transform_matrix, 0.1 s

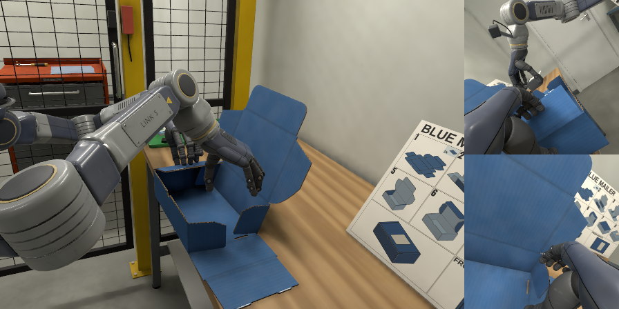R 616 -65 973, 1 7 -100, 99 -11 0, 73, tips 15 4 125, 21 91 126, 4 94 125, -12 93 122, -27 91 109. L 533 129 942, 12 -47 -87, -20 85 -49, 62, tips 15 -8 125, 21 -85 125, 4 -85 125, -13 -85 122, -27 -88 110. Base. Camera 453 -671 1321, 24 88 -40, 97 -24 6
right matrix: 0.107 0.994 0.011 0.616 0.992 -0.107 0.067 -0.065 0.068 0.004 -0.998 0.973; gripper: 0.073; thumb: 0.015 0.004 0.125; index: 0.021 0.091 0.126; middle: 0.004 0.094 0.125; ring: -0.012 0.093 0.122; little: -0.027 0.091 0.109
left matrix: -0.973 -0.199 0.119 0.533 -0.231 0.850 -0.473 0.129 -0.007 -0.487 -0.873 0.942; gripper: 0.062; thumb: 0.015 -0.008 0.125; index: 0.021 -0.085 0.125; middle: 0.004 -0.085 0.125; ring: -0.013 -0.085 0.122; little: -0.027 -0.088 0.110
base: 0.000 0.000 0.000

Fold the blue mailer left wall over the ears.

right matrix: 0.199 0.979 0.046 0.634 0.976 -0.202 0.075 -0.065 0.083 0.030 -0.996 0.970; gripper: 0.077; thumb: 0.015 0.001 0.124; index: 0.021 0.093 0.125; middle: 0.004 0.092 0.125; little: -0.028 0.094 0.107
left matrix: -0.973 -0.201 0.116 0.533 -0.232 0.852 -0.468 0.130 -0.005 -0.483 -0.876 0.940; gripper: 0.060; thumb: 0.015 -0.009 0.125; index: 0.021 -0.086 0.125; middle: 0.004 -0.082 0.125; ring: -0.013 -0.086 0.122
